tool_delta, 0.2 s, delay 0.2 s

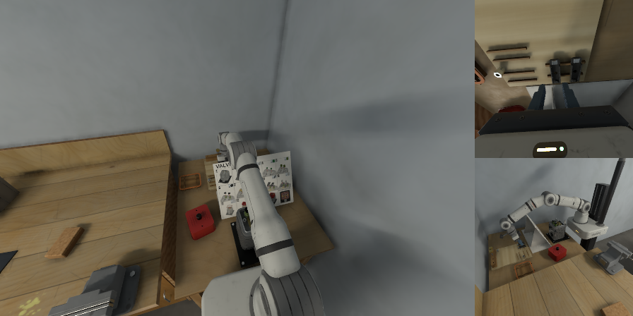R -56 709 704, 8 93 -36, 97 1 25, 34. Base. Camera 785, 0 64 77, 100 0 0

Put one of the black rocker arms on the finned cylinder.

R508503515498500498500 B500500500
